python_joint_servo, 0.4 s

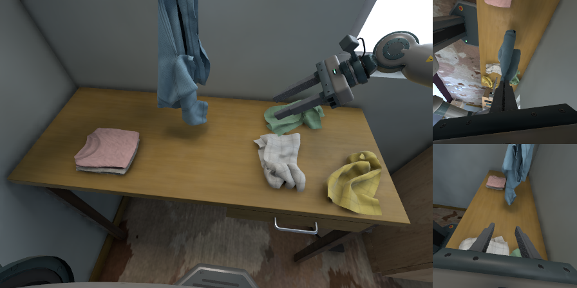R joints 86 52 -89 106 -58 51 -50, 586 -111 1008, 0 76 -65, 100 1 0, 59. L joints 114 43 -82 89 -54 90 -14, 595 164 1273, 0 -50 -87, 93 31 -18, 3. Torso joints 698. Base. Head 7 53. Camera 129 8 1414, 60 7 -80, 12 -99 0
right.servo_j([1.495, 0.912, -1.555, 1.849, -1.009, 0.889, -0.875])
right.gripper.move(0.059)
left.servo_j([1.986, 0.752, -1.425, 1.550, -0.935, 1.572, -0.250])
left.gripper.move(0.003)
torso.move(0.698)
base.move(0.000, 0.000, 0.000)
head.move(0.122, 0.920)

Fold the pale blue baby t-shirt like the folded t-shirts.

right.servo_j([1.490, 0.915, -1.550, 1.851, -1.001, 0.887, -0.881])
left.servo_j([1.987, 0.751, -1.422, 1.548, -0.933, 1.574, -0.252])
left.gripper.move(0.000)
head.move(0.120, 0.919)
